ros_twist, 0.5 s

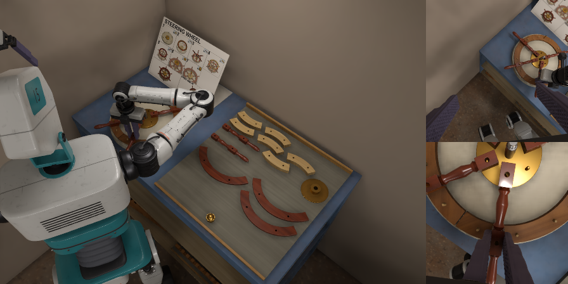R 373 -250 84, 0 0 -100, -58 -81 0, 19. L 417 52 529, 27 -25 -93, -23 -95 19, 128. Base. Camera -639 -185 1311, 55 -24 -80, -39 -92 0

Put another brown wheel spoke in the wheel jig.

right_twist: {linear: {x: 0.002, y: -0.001, z: -0.026}, angular: {x: -0.01, y: -0.01, z: 0.00}}
right_gripper: {position: 0.000}
left_twist: {linear: {x: 0.000, y: 0.000, z: 0.000}, angular: {x: 0.00, y: 0.00, z: 0.00}}
left_gripper: {position: 0.128}
cmd_vel: {linear: {x: 0.000, y: 0.000}, angular: {z: 0.000}}
